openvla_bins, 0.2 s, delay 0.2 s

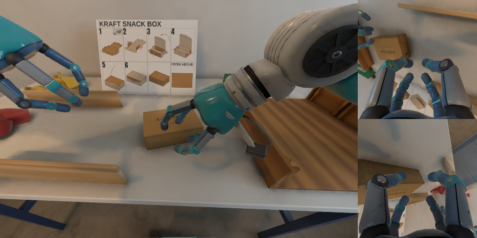R 1 28 251, -66 49 56, -75 -44 -50, 56, tips 0 -35 123, 34 0 124, 0 34 123, -32 0 123. L -202 -39 226, 40 60 69, -56 76 -33, 26, tips 0 20 123, 19 0 123, 0 -19 123, -20 0 123. Base. Head 0 40. Camera 1068, 0 -76 -64

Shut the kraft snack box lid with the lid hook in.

158 109 132 108 155 141 121 128 128 128 128 128 128 128 128 128 127 128 128 128 128 128 128 128 128 53 128 128 128 128 128 128 128 128 128 128 128 128 128 128 128 128 128
